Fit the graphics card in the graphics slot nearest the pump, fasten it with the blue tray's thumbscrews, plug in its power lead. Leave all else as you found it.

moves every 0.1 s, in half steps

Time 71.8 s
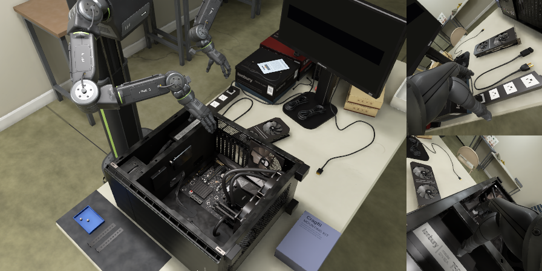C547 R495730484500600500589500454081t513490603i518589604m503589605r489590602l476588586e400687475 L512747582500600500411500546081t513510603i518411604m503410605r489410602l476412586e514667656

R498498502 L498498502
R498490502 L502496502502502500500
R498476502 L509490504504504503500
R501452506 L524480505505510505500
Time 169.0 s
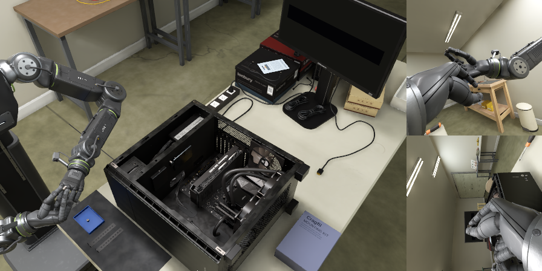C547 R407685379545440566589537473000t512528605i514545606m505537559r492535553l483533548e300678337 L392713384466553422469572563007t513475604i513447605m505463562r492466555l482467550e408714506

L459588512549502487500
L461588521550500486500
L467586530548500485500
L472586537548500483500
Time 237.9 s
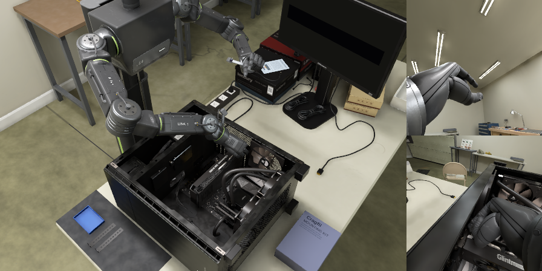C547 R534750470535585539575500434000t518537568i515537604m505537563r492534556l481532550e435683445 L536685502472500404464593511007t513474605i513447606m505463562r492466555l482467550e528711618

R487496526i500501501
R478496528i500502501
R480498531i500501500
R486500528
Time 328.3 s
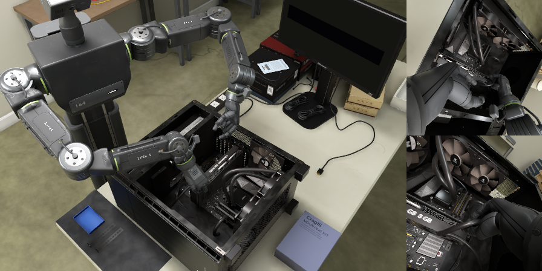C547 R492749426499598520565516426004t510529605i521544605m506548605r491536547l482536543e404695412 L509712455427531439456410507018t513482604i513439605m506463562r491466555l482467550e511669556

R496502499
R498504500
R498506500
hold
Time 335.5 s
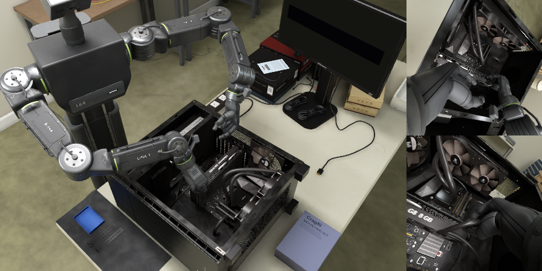C547 R492749427500598520566515426004t509529605i522543605m505548606r491536547l482536543e404696412 L509712455427531439456410507018t513482604i513439605m506463562r491466555l482467550e511669556

R499502504
R500500502
hold
hold
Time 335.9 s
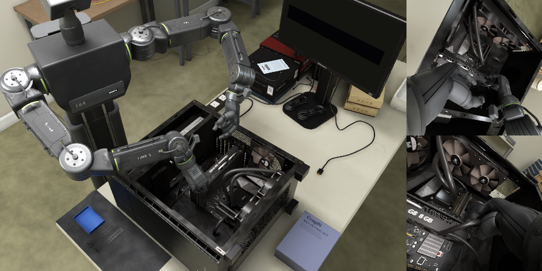C547 R492749427499598520565515426004t509529605i522543605m505548606r491536547l482536543e404696413 L509712455427531439456410507018t513482604i513439605m506463562r491466555l482467550e511669556

R498498502
hold
R500500502
R500502502
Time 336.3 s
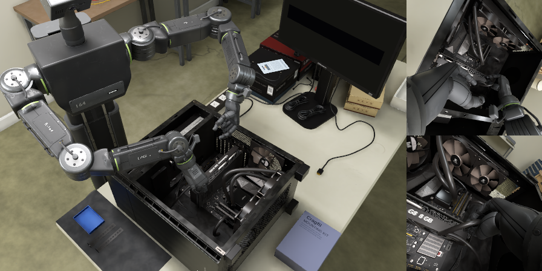C547 R493749427499598520565515426004t509529605i522543605m505548606r491536547l482536543e404696413 L509712455427531439456410507018t513482604i513439605m506463562r491466555l482467550e511669556

R500504502
hold
R497504504
R498504502
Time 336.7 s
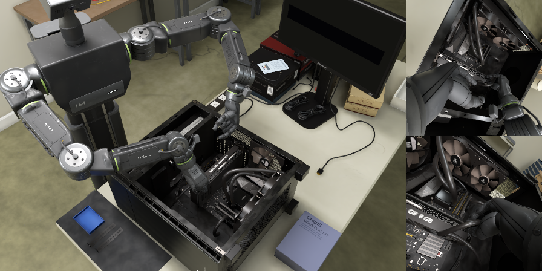C547 R493749427499598520565515426004t509529605i522543605m505548606r491536547l482536543e404696413 L509712455427531439456410507018t513482604i513439605m506463562r491466555l482467550e511669556

R500502502
R498500502
R497502504
R497500504
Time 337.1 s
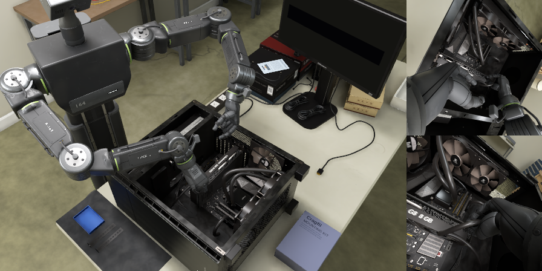C547 R493749427499598520565515426004t509529605i522543605m505548606r491536547l482536543e404696413 L509712455427531439456410507018t513482604i513439605m506463562r491466555l482467550e511669556

R497498504
R497500504
hold
R497498504
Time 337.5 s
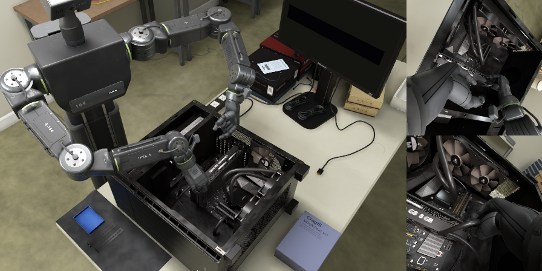C547 R492749427499598520565515426004t509529605i522543605m505548606r491536547l482536543e404696413 L509712455427531439456410507018t513482604i513439605m506463562r491466555l482467550e511669556

R497500504
R497502504
R497504504
hold
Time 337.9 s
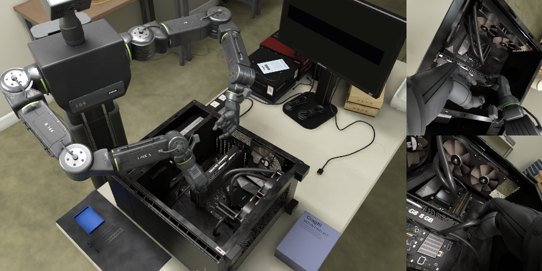C547 R492749427500598520565515426004t509529605i522543605m505548606r491536547l482536543e404696413 L509712455427531439456410507018t513482604i513439605m506463562r491466555l482467550e511669556

hold
R498506502
hold
R498508502
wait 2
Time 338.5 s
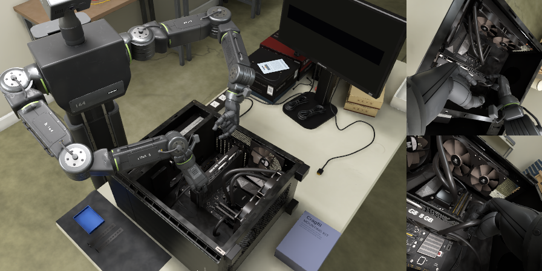C547 R492749427500598520565515426004t509529605i522543605m505548606r491536547l482536543e404696413 L509712455427531439456410507018t513482604i513439605m506463562r491466555l482467550e511669556

hold
R498506502
R498504502e502492498
R496502501500502498500e503486495
R496502501498504498500e503484495
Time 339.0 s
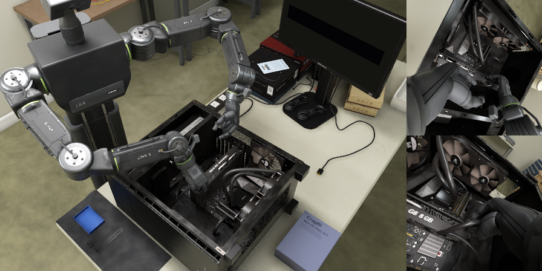C547 R492749427500598520565515426004t509529605i522543605m505548606r491536547l482536543e404695412 L509712455427531439456410507018t513482604i513439605m506463562r491466555l482467550e511669556

R496502501496508497500
R496502501497510495500
R494500499495512495500
R494502499495512495500
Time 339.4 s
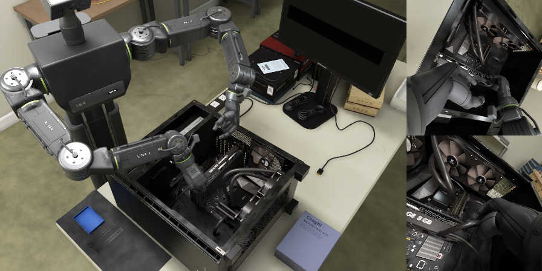C547 R492749427503598517561512422004t509529605i522543605m505548606r491536547l482536543e404694412 L509712455427531439456410507018t513482604i513439605m506463562r491466555l482467550e511668556

R494502499495514495500
R494502499495514495500
R494500499495512495500
R494500499495512497500
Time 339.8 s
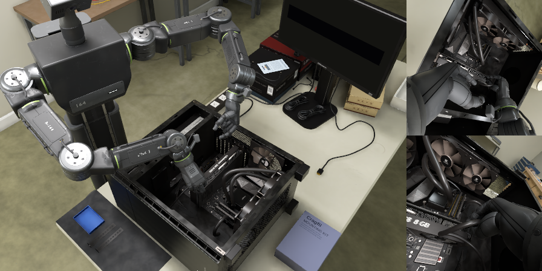C547 R492749426507599514556508417004t510529605i522543605m505548606r491536547l482536543e404695412 L509712455427531439456410507018t513482604i513439605m506463562r491466555l482467550e511668556

R494500499496510497500t504519494i496493498m500491496
R494500499496508497500
hold
Rt505521492i497490496m499489495
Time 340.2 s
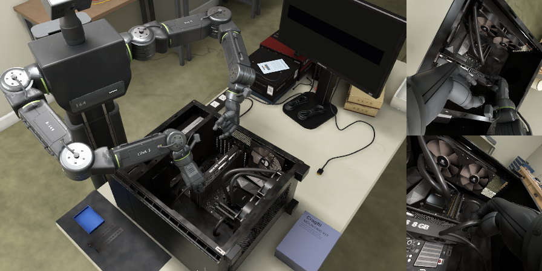C547 R492749426509599512553506415005t509529605i520544606m506548606r491536547l482536543e404696412 L509712455427531439456410507018t513482604i513439605m506463562r491466555l482467550e511668556

Rt505524491i497489495m499488494
Rt506526490i497488495m499487494
hold
hold
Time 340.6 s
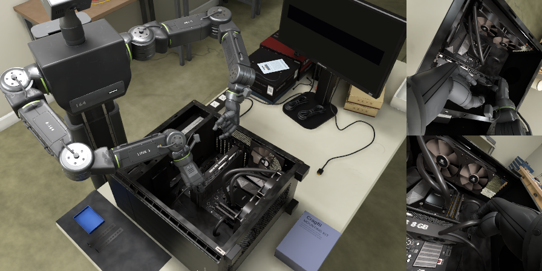C547 R492749426509599512553505415004t510529605i520544606m507548607r491536547l482536543e404696412 L509712455427531439456410507018t513482604i513439605m506463562r491466555l482467550e511668556

Rm497487493
hold
R498500500
R496500499498500502500
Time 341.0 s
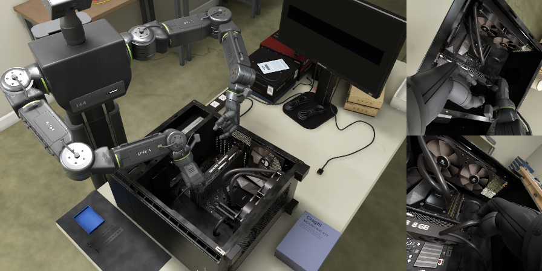C547 R492749427509599512553505415004t509529605i519544606m504548606r491536547l482536543e404696412 L509712455427531439456410507018t513482604i513439605m506463562r491466555l482467550e511668556

R496498499495500503500
R498498502493500505500
R498500502493500507500
R498500502491500506500
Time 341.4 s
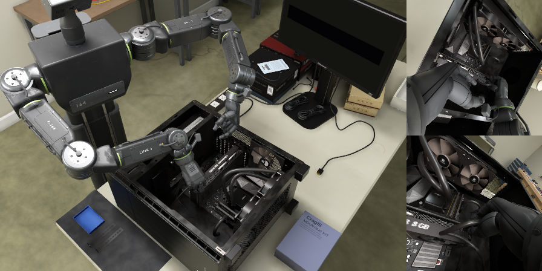C547 R492749427507599509553504415004t509529605i519544606m504548606r491536547l482536543e405695413 L509712455427531439456410507018t513482604i513439605m506463562r491466555l482467550e511668556

R498500502
R498500502493500505500
R498502500
R498504500
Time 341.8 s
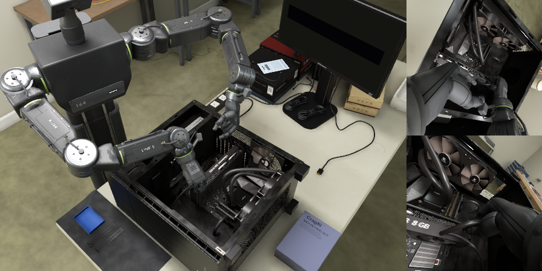C547 R492749427505600506553502415004t509529605i519544606m504548606r491536547l482536543e407695415 L509712455427531439456410507018t513482604i513439605m506463562r491466555l482467550e511668556

R496504499498500502500
R496504499
hold
hold
R496502499498500502500
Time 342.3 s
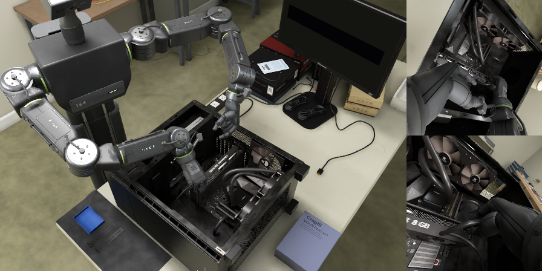C547 R492749427504600505553502415004t509529605i519544606m504548606r491536547l482536543e407695415 L509712455427531439456410507018t513482604i513439605m506463562r491466555l482467550e511668556

R496500499
R496500499495500503500
R496502499
R496504499495500503500
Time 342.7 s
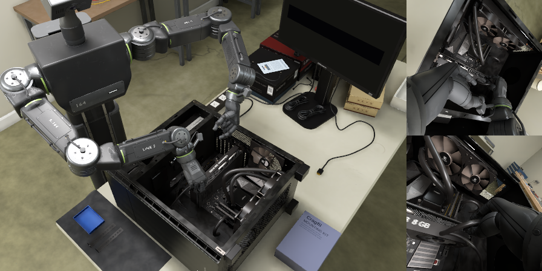C547 R492749427503600504553501415004t509529605i519544606m504548606r491536547l482536543e408695416 L509712455427531439456410507018t513482604i513439605m506463562r491466555l482467550e511668556

R496508499497500504500
R496510499
R496510499
R496510499
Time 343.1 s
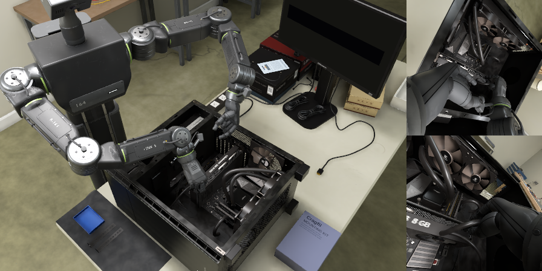C547 R492750427502600503553501415004t509529605i519543606m504548606r491536547l482536543e408695416 L509712455427531439456410507018t513482604i513439605m506463562r491466555l482467550e511668556

R496510499
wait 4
R496504499
R496502499
R496500499
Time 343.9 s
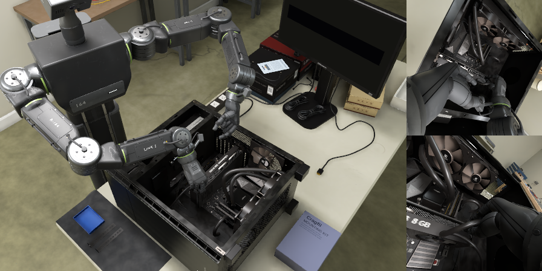C547 R493750427502600503553501416004t509529605i519544606m504548606r491536547l482536543e409695417 L509712455427531439456410507018t513482604i513439605m506463562r491466555l482467550e511669556

R496498499
R496496499
hold
R496494499
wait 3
R496494499
hold
R496492499
Re504488499
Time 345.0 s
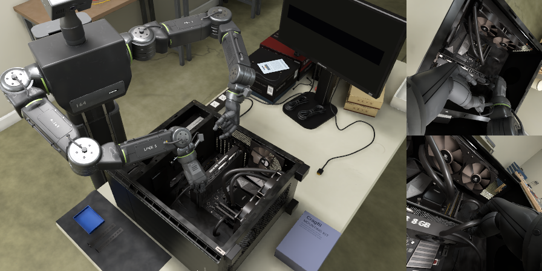C547 R493750427502600503553502415004t509529605i519544606m504548606r491536547l482536543e408695416 L509712455427531439456410507018t513482604i513439605m506463562r491466555l482467550e511668556

R496490499
hold
hold
hold
R496498501500500500500
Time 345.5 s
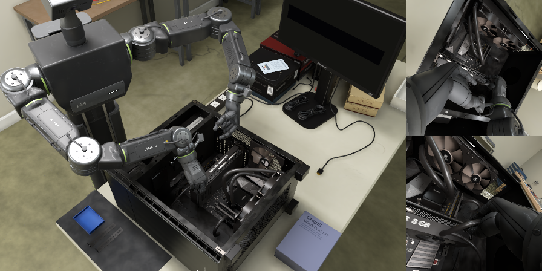C547 R492750427502600503553502416004t509529605i519544606m504548607r491536547l482536543e409694416 L509712455427531439456410507018t513482604i513439605m506463562r491466555l482467550e511669556

hold
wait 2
Rt506524490i498489495
Rt505513495i501500499m501495496r500500502l501498502
Rt504497499i501510500m501507499r500499503l501498505
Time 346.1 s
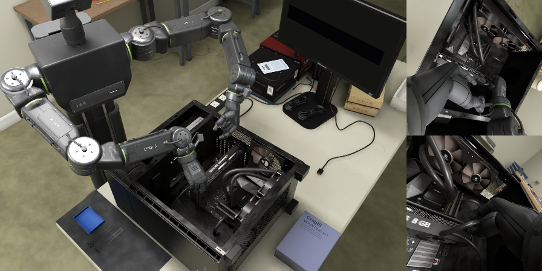C547 R492750427502600503554502416005t509529605i520545606m504548606r491536547l482535543e409694416 L509712455427531439456410507018t513482604i513439605m506463562r491466555l482467550e511669556

Rt504489500i501515500m501512499r500498507
Rt503488499i500512499m501512499r500499504
Rt502489500i499509500m501507500
Rt501493500i499504500r500500502l500500501
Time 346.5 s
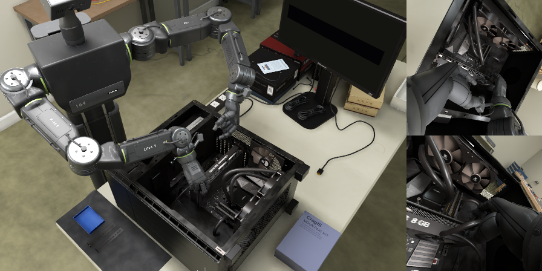C547 R492750427502600503553502415029t513518604i520559605m505561605r492534553l482533547e409694416 L509712455427531439456410507018t513482604i513439605m506463562r491466555l482467550e511669556

Rt501495500l500500501
Rt501497500l500500501
Rm500499500r500500501l500500501
R496496499t501499500l500500501
R495492497500500498500
